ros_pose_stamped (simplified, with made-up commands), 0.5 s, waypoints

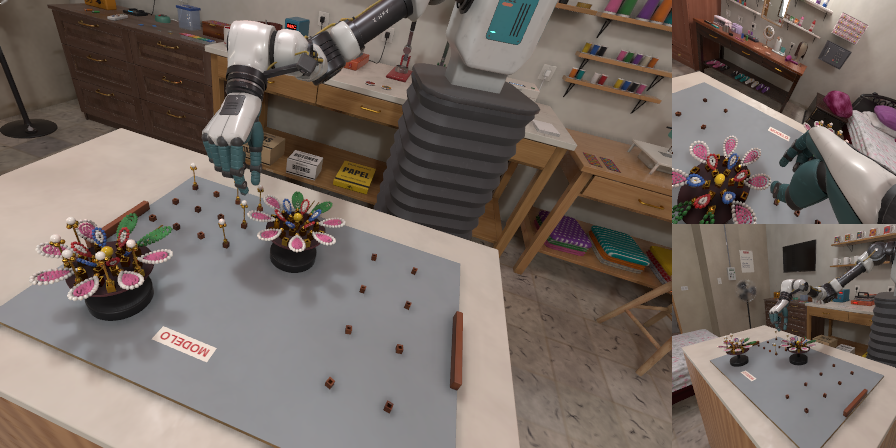R 530 -490 165, 13 22 -97, 97 -24 7, 12, tips 15 28 125, 15 66 126, 7 43 74, -10 40 66, -22 39 59. Base. Camera 1015 -361 475, -80 5 -60, -7 98 16
pose: {position: {x: 0.5304, y: -0.4895, z: 0.1646}, orientation: {x: -0.780, y: -0.613, z: -0.118, w: 0.048}}
gripper: {position: 0.0118}
thumb: {thumb_x: 0.0145, thumb_y: 0.0278, thumb_z: 0.1249}
index: {index_x: 0.0153, index_y: 0.0657, index_z: 0.1258}
middle: {middle_x: 0.0067, middle_y: 0.0435, middle_z: 0.0737}
ring: {ring_x: -0.0095, ring_y: 0.0401, ring_z: 0.0658}
little: {little_x: -0.0217, little_y: 0.0390, little_z: 0.0595}
base: {forward: 0.0000, left: 0.0000, turn_left: 0.000}

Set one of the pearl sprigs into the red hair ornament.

pose: {position: {x: 0.5300, y: -0.5276, z: 0.1026}, orientation: {x: -0.887, y: -0.461, z: -0.029, w: -0.016}}
gripper: {position: 0.0119}
thumb: {thumb_x: 0.0145, thumb_y: 0.0279, thumb_z: 0.1249}
index: {index_x: 0.0148, index_y: 0.0655, index_z: 0.1258}
middle: {middle_x: 0.0066, middle_y: 0.0435, middle_z: 0.0735}
ring: {ring_x: -0.0096, ring_y: 0.0406, ring_z: 0.0653}
little: {little_x: -0.0215, little_y: 0.0389, little_z: 0.0594}
